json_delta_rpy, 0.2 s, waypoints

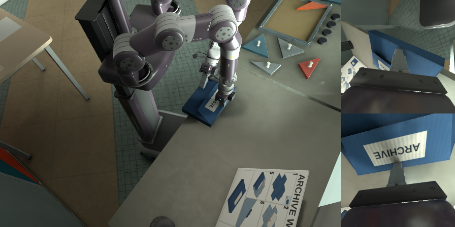R 394 -45 51, 0 0 -100, 33 94 0, 0. L 269 42 50, -17 -62 -77, 29 71 -64, 0. Base. Camera 421 -655 1029, -24 44 -87, 95 30 -11

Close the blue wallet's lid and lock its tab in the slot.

{"right": {"position": {"x": -14.7, "y": 4.6, "z": -2.9}, "rotation": {"roll": -0.1, "pitch": 0.1, "yaw": 0.1}}, "left": {"position": {"x": 1.8, "y": -0.4, "z": -1.7}, "rotation": {"roll": 0.1, "pitch": -0.1, "yaw": 0.3}}, "base": {"forward": -0.1, "left": 0.1, "turn_left": 0.0}}
